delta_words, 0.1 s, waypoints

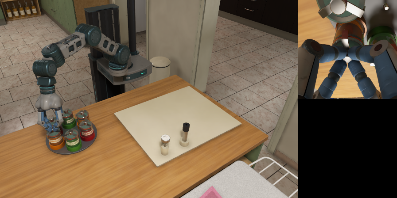R -418 734 807, 0 95 -31, 87 -16 -47, 11, tips 0 -15 156, 15 0 156, 0 15 156, -15 0 156. Base. Camera 847, 0 58 81, 100 0 0

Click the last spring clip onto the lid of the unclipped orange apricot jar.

R right 1 down 23 away 1 tipaway 0 close 11t500518490i471500481m500473482r528500482 B501500500
